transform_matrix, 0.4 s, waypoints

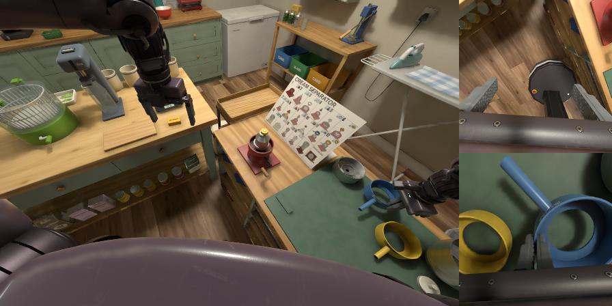R 384 -599 80, 0 0 -100, 100 -10 0, 3. L 462 220 374, 0 0 -100, 0 -100 0, 110. Base. Camera 129 5 691, 58 7 -81, 12 -99 0
right matrix: 0.098 0.995 -0.003 0.384 0.995 -0.098 0.001 -0.599 0.001 -0.003 -1.000 0.080; gripper: 0.003
left matrix: 1.000 0.000 -0.003 0.462 0.000 -1.000 0.002 0.220 -0.003 -0.002 -1.000 0.374; gripper: 0.110
base: 0.000 0.000 0.000

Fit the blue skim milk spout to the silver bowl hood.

right matrix: 0.180 0.984 0.001 0.410 0.984 -0.180 0.002 -0.529 0.002 0.001 -1.000 0.134; gripper: 0.000
left matrix: 1.000 0.000 -0.002 0.461 0.000 -1.000 0.000 0.221 -0.002 0.000 -1.000 0.374
